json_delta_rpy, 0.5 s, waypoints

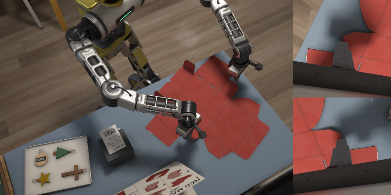R 616 -179 56, 14 0 -99, -1 -100 0, 0. L 622 190 56, 14 0 -99, -2 -100 0, 0. Base. Camera 792 -608 1235, -33 34 -88, 76 65 -4

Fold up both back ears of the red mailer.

{"right": {"position": {"x": 0.5, "y": -10.4, "z": -38.4}, "rotation": {"roll": 0.2, "pitch": 0.0, "yaw": 0.0}}, "left": {"position": {"x": 0.2, "y": 10.7, "z": -38.0}, "rotation": {"roll": -0.2, "pitch": 0.0, "yaw": 0.1}}, "base": {"forward": -0.1, "left": 0.0, "turn_left": 0.0}}
